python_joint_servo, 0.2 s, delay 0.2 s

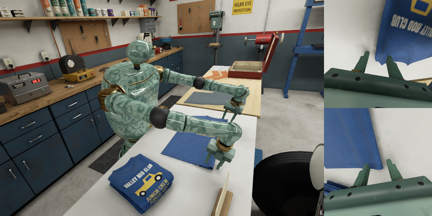R joints 101 10 -112 38 -102 111 -101, 626 -174 28, -30 0 -95, 95 0 -30, 46. L joints 86 22 -67 44 123 -133 -21, 623 264 27, -29 -1 -96, -96 0 29, 46. Torso joints 239. Base. Camera 732 -768 631, -46 77 -45, 88 48 -8
right.servo_j([1.762, 0.179, -1.946, 0.658, -1.784, 1.934, -1.771])
right.gripper.move(0.046)
left.servo_j([1.503, 0.388, -1.173, 0.776, 2.145, -2.324, -0.365])
left.gripper.move(0.046)
torso.move(0.239)
base.move(0.000, 0.000, 0.000)

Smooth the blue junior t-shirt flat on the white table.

right.servo_j([1.786, 0.230, -1.920, 0.763, -1.794, 1.863, -1.682])
right.gripper.move(0.050)
left.servo_j([1.504, 0.421, -1.167, 0.852, 2.112, -2.284, -0.361])
left.gripper.move(0.050)
